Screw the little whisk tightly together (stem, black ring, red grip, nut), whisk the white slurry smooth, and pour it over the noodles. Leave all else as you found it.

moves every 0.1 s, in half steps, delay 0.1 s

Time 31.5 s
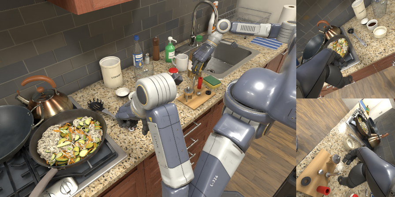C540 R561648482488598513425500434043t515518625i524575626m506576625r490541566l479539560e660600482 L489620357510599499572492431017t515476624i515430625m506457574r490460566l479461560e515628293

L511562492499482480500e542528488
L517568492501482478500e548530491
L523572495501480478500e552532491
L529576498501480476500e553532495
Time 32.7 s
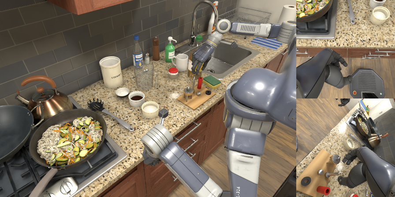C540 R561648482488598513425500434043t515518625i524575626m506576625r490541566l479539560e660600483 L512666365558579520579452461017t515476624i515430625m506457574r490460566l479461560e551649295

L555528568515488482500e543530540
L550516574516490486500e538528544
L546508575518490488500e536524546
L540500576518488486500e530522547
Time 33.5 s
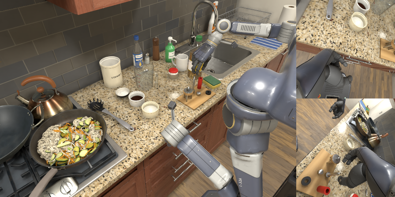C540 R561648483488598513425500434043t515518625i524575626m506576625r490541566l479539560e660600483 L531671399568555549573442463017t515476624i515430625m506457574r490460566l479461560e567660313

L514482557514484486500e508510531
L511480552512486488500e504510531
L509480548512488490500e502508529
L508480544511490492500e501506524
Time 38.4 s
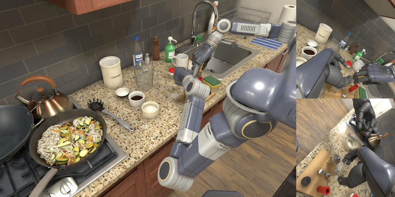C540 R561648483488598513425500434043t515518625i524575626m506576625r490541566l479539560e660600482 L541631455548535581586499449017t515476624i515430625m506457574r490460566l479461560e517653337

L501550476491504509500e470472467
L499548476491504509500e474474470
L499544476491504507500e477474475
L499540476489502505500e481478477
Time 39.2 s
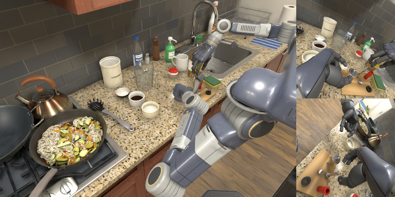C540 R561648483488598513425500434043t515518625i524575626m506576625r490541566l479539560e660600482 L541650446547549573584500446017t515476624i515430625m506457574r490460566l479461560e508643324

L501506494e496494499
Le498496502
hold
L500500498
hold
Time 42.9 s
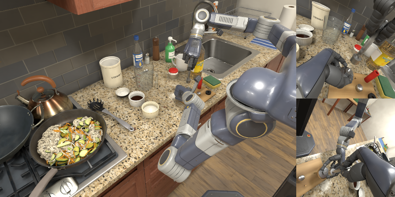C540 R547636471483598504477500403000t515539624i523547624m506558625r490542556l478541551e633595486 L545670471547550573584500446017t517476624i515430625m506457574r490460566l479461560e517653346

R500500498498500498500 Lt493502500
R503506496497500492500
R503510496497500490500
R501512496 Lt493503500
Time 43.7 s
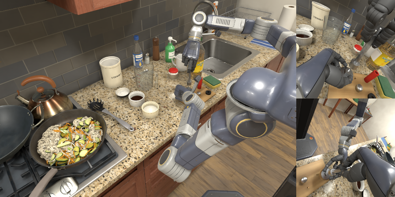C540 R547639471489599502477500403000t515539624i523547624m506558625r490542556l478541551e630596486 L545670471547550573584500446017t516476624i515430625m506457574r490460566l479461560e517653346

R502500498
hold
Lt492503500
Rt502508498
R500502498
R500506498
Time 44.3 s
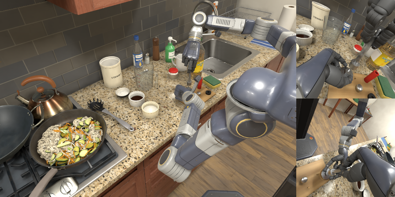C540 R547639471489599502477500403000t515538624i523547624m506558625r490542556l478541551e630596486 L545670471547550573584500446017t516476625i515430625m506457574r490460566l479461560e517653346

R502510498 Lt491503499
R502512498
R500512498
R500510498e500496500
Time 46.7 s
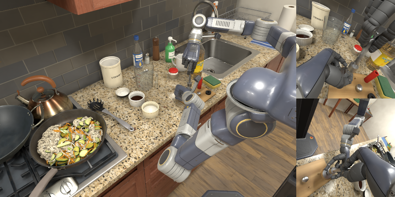C540 R547642471489599503477500403000t514538624i522546624m505558625r490542556l478541551e630597486 L545669471547550573584500446018t515477625i515430625m506457574r490460566l479461560e517652346

R496490497508500503500
R498492498 Lt494502500
hold
R502496498
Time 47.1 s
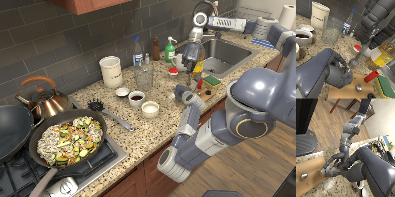C540 R547640472487599508477505403000t514538624i522546624m505558625r490542556l478541551e631595486 L545669471547550573584500446018t515477625i515430625m506457574r490460566l479461560e517652346

hold
Lt494501499
hold
hold
R503502496
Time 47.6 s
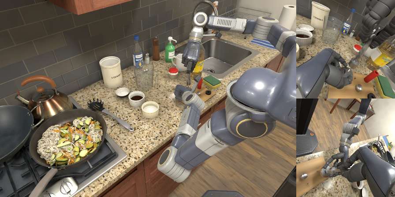C540 R547640472486599508477505403000t514538624i522546624m505558625r490542556l478541551e631595486 L545670471547550573584500446018t515476624i515430625m506457574r490460566l479461560e517652346

R507506497
R507510497
R502514498e500502500 Lt494501500
R500514498
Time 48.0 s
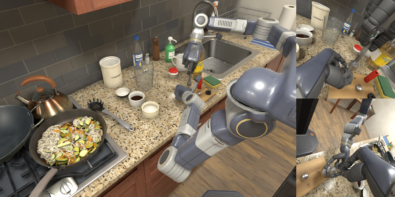C540 R547642471486599508477505403000t514538624i522546624m505558625r490542556l478541551e632596486 L545670471547550573584500446018t515476624i515430625m506457574r490460566l479461560e517652346

R500510500
R502510498
R502512498 Lt494501500
R500512498
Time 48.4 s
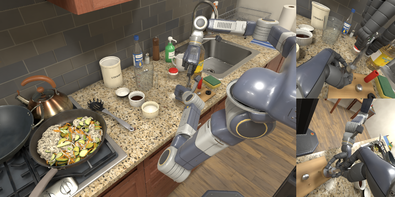C540 R547645471487599508477505403000t514538624i522546624m505558625r490542556l478541551e632597486 L545670471547550573584500446018t515476624i515430625m506457574r490460566l479461560e517653346

R500510498m501494498
hold
hold
R500500498t503511497m500493497
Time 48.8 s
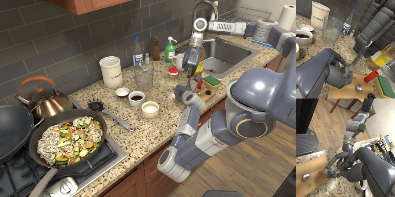C540 R548647471486599508477505403000t514537624i522545624m506558625r490542556l478541551e632598486 L545670471547550573584500446017t515476624i515430625m506457574r490460566l479461560e517653346

Rm499492497
R500500498500506500500t504514495i500499499m499491496
R499500496500544500500t504517494i500497499m499490496e532494503 L500506498
R499500494500582500500t504518494i499497499 L500508498
R501500492500596500500m500490496e569480500 L502508498t493502500
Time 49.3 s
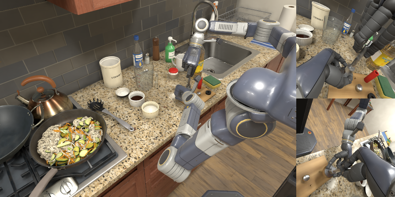C540 R547647471488599510463505407000t515538624i522544623m505557625r490542556l478541551e636598486 L545670471548550573584500445017t515476624i515430625m506457574r490460566l479461560e517653346

R499500492500598500500e551448499
R497500492500588500500e529428498 L500508500
R495500493500574502500e509428495
R495500495500570502500
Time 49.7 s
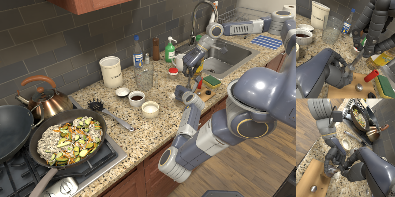C540 R548647471498599516412505453000t514539625i522545624m505557625r490542556l478541551e647588486 L546670471547550573584500445018t514477624i515430625m506457574r490460566l479461560e517653346

R497500495498568500500e482458497
R497500495498568500500e473490502 Lt494501500
R496502497500570500500
R494500497500580498500
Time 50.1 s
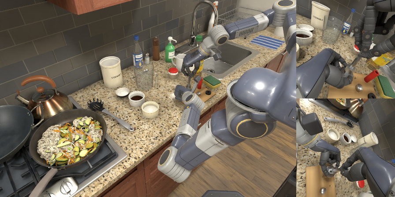C540 R547647470505599514400505503000t515539624i522545624m505557625r490542556l478541551e644578485 L545670471548550573584500445019t515477625i515430625m506457574r490460566l479461560e517653346

R494500497500590498500
R492502499502596500500e408494493 Lt494500500
R492502501502600500500e399496486
R494500501500604498500e396506479 Lt495500500
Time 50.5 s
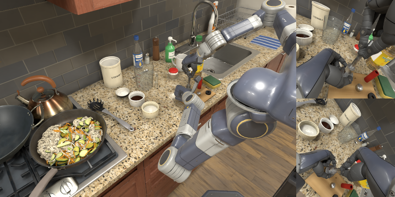C540 R546647470513599508423504563000t514539624i522545624m505557625r490542556l478541551e629577485 L545670471548550573584500445018t515477625i515430625m506457574r490460566l479461560e517653346

R496500501500606498500 Lt495500499
R496500501500604498500e415520474
R498502502500602498500e420492464
R500502502500594498500e433466460
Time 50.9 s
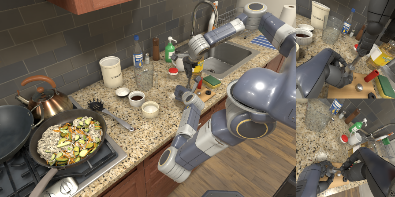C540 R546647470515599497490505599000t514539624i522545624m505558626r490542556l478541551e609579480 L545670471548550573584500445018t515477624i515430625m506457574r490460566l479461560e517653346

R500500500500580500500e449462462
R498500498500552500500e467476473
L500504500t495500500i499500500
R500500498498504500500
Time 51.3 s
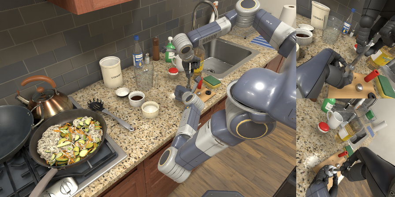C540 R545647471511599490545504589000t515540624i522545624m505558626r490542556l478541551e599572473 L545670471548550573584500445018t515477624i515430625m506457574r490460566l479461560e517653346

hold
Rt503514495m500489495
R499500494500494500500t501506498i500498499m500495498 L500506500
R499498494500482500500t501500500i499500500m500501500 L500508500
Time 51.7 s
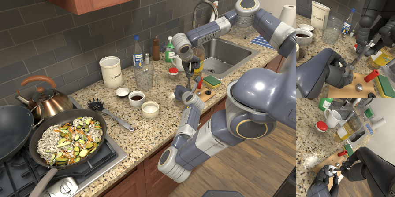C540 R545647471510599490547504588000t514540624i522546624m505558626r490542556l478541551e599572473 L545670471547550573584500445018t515477624i515430626m506457574r490460566l479461560e517653346

R499498492502454502500t501498500i500502500m500502500e516482504
R497498490502420502500t501497500i501506502m500503500e540470514
R500496488500400502500t501496500i501507502m500502500e558470520
R501494490499396504500t501494500i502515501m501505499r500498502l500499502e575474525
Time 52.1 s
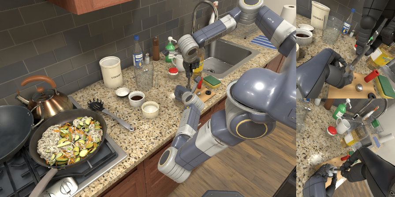C540 R545647470512599495514504599002t513537624i522547624m505562626r490542556l478541551e603568474 L545670471548550573584500445018t516477624i515430626m506457574r490460566l479461560e517653346

R503496492499396504500i500513500m501504498r500498506l500498505e587480527 L500508500
R505498491499396504500i500510499m501503498l500499504e600512534
R507498493499400504500t501499500i500505500m501501499e606528533
R506498499497406504500m501498500r500500502l500500502e605544527 Li500501499
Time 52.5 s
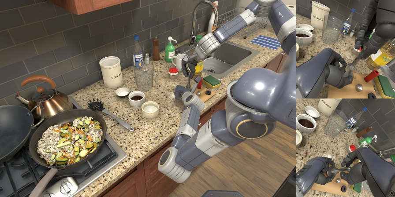C540 R545646468511599504438504579018t514531624i523561625m506568625r490540561l478540555e622566480 L545670471548550573584500445018t516477625i515430626m506457574r490460566l479461560e517653346

R506500501495414503500m500495501r500500502
R506500501496426501500r500500502
R504500503498432502500m500497500r500500502l501500502
R502498502498434502500r500500502 Lt498496499i500501500
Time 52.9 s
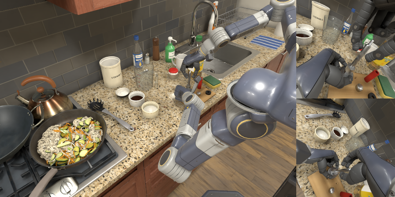C540 R547646468505600507403503525017t515531624i523562626m506564626r490540564l478540557e641573484 L545670471548550573584500445018t516477625i515431625m506457574r490460566l479461560e517653346

R504498503498434502500 Lt499491498i501506499m500500498r500500498l500500498
R504500503498434502500l500500501e513552506 Lt500486497i502511498m500500497r500500497l501500497
R506502503498432500500 Lt499486497i501511498m500500497r500500497
R504500503498422500500l500499501 Lm500500497r500500497l501499497
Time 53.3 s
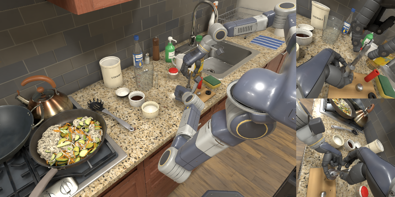C540 R547646469500600506403502475017t515531625i523562626m506563625r490540566l479540559e647582485 L545671471547550573584500445017t517476624i516431625m506456572r490460565l479461558e517653346

R502500502498412500500e453556505 L500506500t498490497i500508498m500500497r500500497
R501502504498406498500 Lt498492498i500505499m500500497r500500497l500500498
R499500504498400498500e405518499 L500506498500500500500t498494499i500503499m500500497r500500497l500500498
R499500504499396496500 Lt498495499i499501499m500500497r500499498
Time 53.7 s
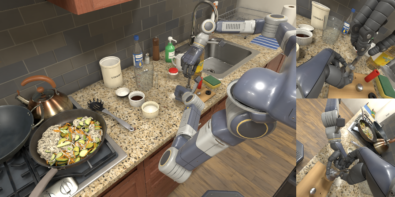C540 R547646470498600504437502422017t515531625i523562626m506563625r490540566l479539560e639594486 L545671471547550573584500445017t517476624i516432625m506456568r490460561l479460555e518653346

R497498504499396496500e383494481 Lt498496500i499501500m500499499l500499499
R498500502499406496500 Lt498495499i500503500r500498500l500499500
R498498502501422496500 Lt498491498i500507499r500499500
R500498502503452496500 Lt498492498i500505499m500500498r500499499l500499499
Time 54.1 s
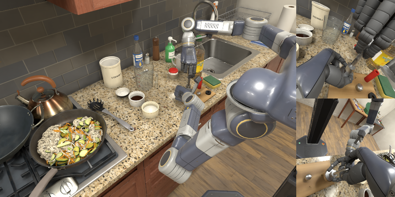C540 R547646471498600499508500400017t515531625i523562626m506563625r490540566l479539560e616595483 L545671471548549573584500445017t517476625i516431625m506456566r490459559l479459553e518653345

Lt498494499i500503499r499499498
R502500500 Lt498496499i500502500m500500499r499499499
Lt498497499i500501500m500500502r500500501l501501501
Lm500500503r500501502l501501502
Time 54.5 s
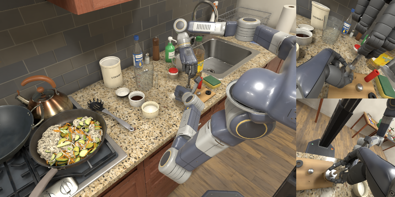C540 R547646471500600500529500404017t515531625i523562626m506563625r490540566l479539560e609594481 L545671471547549573584500445017t518475624i516431625m506456565r490458558l478458552e518653345

Lt497498500i499500500m500501503r500501503l501501502
Lt497497500i499501500m500501502l500501502
R502500500 Lt497495499i499502499m500500501
Lt497496499i499501500
L500506500t497498499i499500500
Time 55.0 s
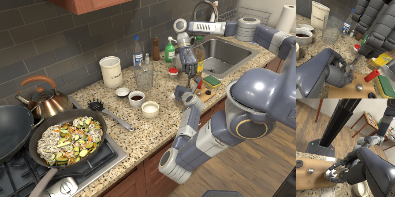C540 R547646471500600500529500404017t515531625i523562626m506563625r490540566l479539560e609594481 L545671471547549573584500445016t518476625i516431625m506457568r490459561l478460555e518653345

Lt498497499m500500501
R500500498 Lt498498500
R500500498500498500500 Lt498496500i500501500
Lt498495499i500502499
Re494518497 Lt498496499i500501500m500500499r500500499
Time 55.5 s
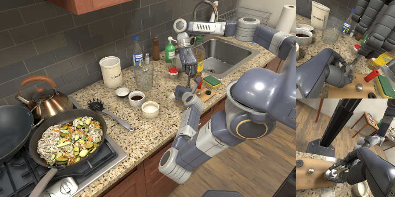C540 R547646471500600500529500404017t515531625i523562626m506563625r490540566l479539560e609594480 L545671471547549573584500445016t518475625i516431625m506456569r490459561l478460556e518653345

Rt500504500i500496500m500497500 Lt497498499i499500500
R500500500500502500500t500506500i500495500m500495500 L500506500t497496499i499502500r501500500
Ri500494500m500495500 L500508500t498495499i500503499r500500499l501499499
R502500498500504500500t500500499i500494500m500495500 Lt498494499i500504499m500500499
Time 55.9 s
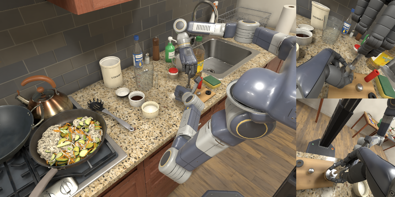C540 R547646471500600500529500404010t515534625i523559626m506559625r490540566l479539560e608596480 L545671471547549573584500445017t518476624i516431625m506456568r490459561l478460555e518653345

R502500498500506500500i500494500m500495500 Lm500500498r499499498l500499498
R502500498500508500500i500494500m500495500 Lt498491498i500506499m500500497r500499498
R502500498500516500500i500498499m500495500 Lt498489498i500508499r500499498l500499498
R502500498500550502500t500506499i499497498m500499499 Lm500499498r500499498l500499498
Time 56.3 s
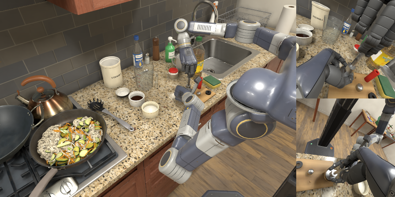C540 R547646471500600500523500403006t515532624i524553626m506554626r490540566l479539560e609597481 L545671471548549573584500445017t518476624i516431625m506456566r490458559l478459553e518653345

R502500500502586502500t501511497i499496498m500498498r500500497l501501498e587518525 Lt498490498i500507499m500499498r500499498
R504500501500604500500t502515496i499494498m499497497 Lt498493499i500504499
R504498499498608500500t503514496m499494497r500500497l501500497 Lt497495499i499502499
R503498496500608502500t505515495i498493497m499492496r500500497l500500497 Lt497496499i499501499m500500502r500501502l501501501
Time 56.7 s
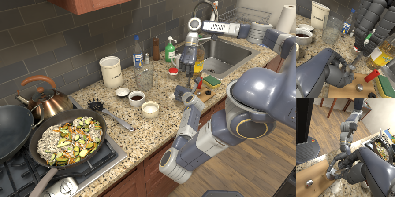C540 R547646471501600501460501409003t513535624i524552625m506554625r490540563l479540558e626600485 L545671471547549573584500445017t518476625i516432625m506455564r490457557l478458552e518653345

R501498494500606502500t506515495e593500501 Lt497497499i499500500m500501503r500501503l501501502
R501498494500598502500t506516495i498492497m500491496r500500497l500500498 Lt497498499i499499500m500501504r500501504l501501503
R501498494500588502500i498492497r500500497l500501498 Lt498495499i500502500
R501498494500582500500e532456501 Lt498491498i500505499m500500501r499500500l500501500
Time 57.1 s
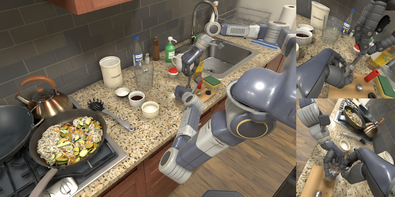C540 R547646471500600500407500463002t513536624i524551625m506554625r491540560l479540555e645601485 L546671471548549573584500445017t518476624i516432625m506456567r490458560l479459554e518653345

R501500494500578500500t506515495m499490495r499501498l500501498 Lt498488497i500508498m500499498r500499497l500500498
R501500496500576500500e493470503 Lm500500497e502502502
R501500496500576498500 Lm500500497r500499497l500499498
R499500496500580498500t507515495r500501499l500501498 Li500508498m500499497
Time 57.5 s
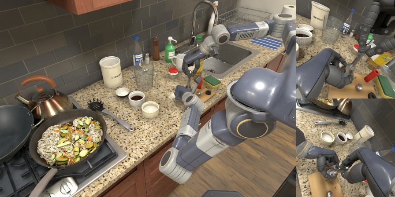C540 R547646471500600500402500521001t513536624i524551625m506555625r490541557l478541552e649593485 L546671471548549573584501445017t518476624i517432625m506456565r490458558l478459553e518653345

R499500496502582500500 Lt499487497i500509498l500499499
R499500496502592500500e415494504 Ll500499499
R499500496500602498500t507515495i497491496r500501499
R496500497500608498500e377498487
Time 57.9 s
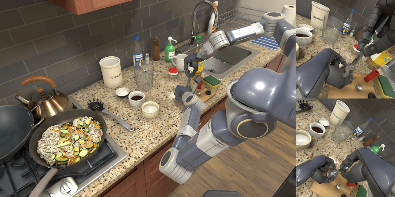C540 R547646471499600499436500577001t514537624i525551625m506554625r490542557l478542551e637591486 L546671471547549573584500445018t518476624i516432625m506455563r490457557l478458551e518653345

R496500497502608498500
R499500496503608496500e387480470 Le502502502
R501500496501608496500e398444461 Lt498488498i500508499r500499499e497498504
R498500498500596498500e417440460
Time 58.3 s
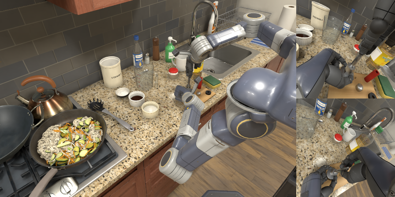C540 R546646471499600500513500599001t515537624i525552625m506554625r490542556l478542551e613590482 L545671471547549573584500445018t518476624i516432625m506455563r490457556l478458551e518653345

R498498498500580498500e437452463 Lt498490498i500507499
R500498498500550498500i496489496r500501500e461468474 Lt498492499i500504499
R500498498500520500500 Lt497495499i499502499m500500501r500501501l501501501
Rt502514495i497491496m500492496 Lt497496499i499501499m500501502r500501502l501501502
